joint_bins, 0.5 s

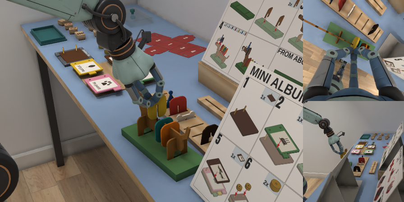R joints -3 -22 128 -2 36 95, 374 16 946, 41 1 -91, -1 -100 -2, 0, tips 0 -10 146, 6 4 145, -5 4 145. Torso joints 93. Base. Camera -113 -779 1429, 46 75 -46, 84 -55 -5

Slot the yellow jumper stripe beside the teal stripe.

128 135 140 127 109 129 35 128 128 128 129 128 129 128 128 129 128 128 128 128
